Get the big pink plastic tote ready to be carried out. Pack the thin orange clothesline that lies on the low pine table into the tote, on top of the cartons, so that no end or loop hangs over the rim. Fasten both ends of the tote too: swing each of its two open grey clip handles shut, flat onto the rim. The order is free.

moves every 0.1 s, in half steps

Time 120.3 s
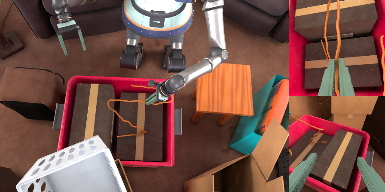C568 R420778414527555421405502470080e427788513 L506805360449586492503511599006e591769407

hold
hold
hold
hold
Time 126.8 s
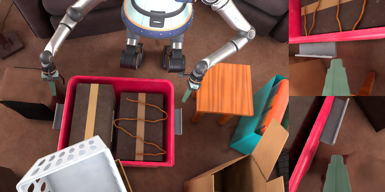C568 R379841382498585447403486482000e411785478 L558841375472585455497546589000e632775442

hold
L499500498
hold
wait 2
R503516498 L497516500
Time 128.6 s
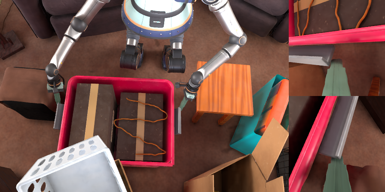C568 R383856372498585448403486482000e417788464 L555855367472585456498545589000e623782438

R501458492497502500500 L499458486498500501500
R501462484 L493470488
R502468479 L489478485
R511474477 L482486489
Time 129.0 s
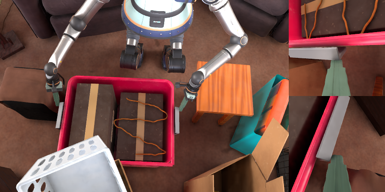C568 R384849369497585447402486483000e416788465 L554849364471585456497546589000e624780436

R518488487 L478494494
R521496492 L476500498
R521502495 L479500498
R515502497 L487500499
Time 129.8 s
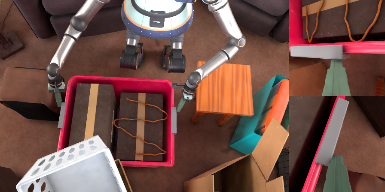C568 R387848368497585447402486483000e416788465 L551849363473585455497546589000e621781433

R492498503 L500494507
R481488511502498499522 L516484515500502503521
R474462529 L526462528
R476438542500500500540e475488548 L528440542500500500540
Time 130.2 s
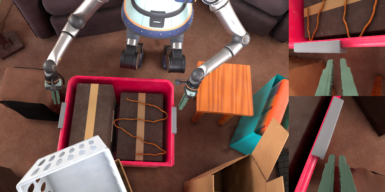C568 R383843372498585447403486482012e414787468 L554842368472585455497546589017e626778436

R487422549499500498540e477486559 L519424550500500500536
R497416550500500500540 L509418550500500500540
R500416544500500500540 L504416546500500500540
R503420538500500500540 L504420542501500502540e528460504
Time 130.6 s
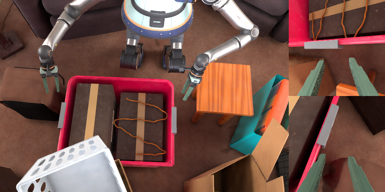C568 R382825382497585447402486483048e408783480 L556825378471584455497546588053e635770440

R501438529500500500536 L502438530502500499532
R501458519 L501460519502500499500
R502480509 L502480509
R500494503
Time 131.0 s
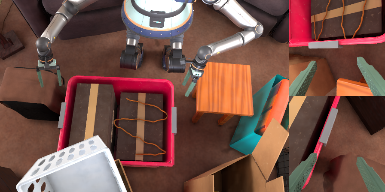C568 R382817386497585447403486483079e406780485 L557817382471585455497546589080e638766441

hold
L500500500
hold
hold
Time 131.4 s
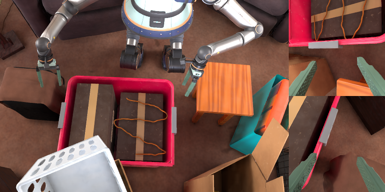C568 R382817386497585447402486483080e406780484 L557817382471585455497546589080e638766441

hold
hold
hold
hold
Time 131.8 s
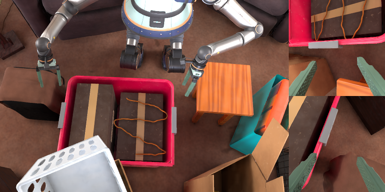C568 R382817386497585447403486483080e406780484 L557817382471585455497546589080e638766441

done
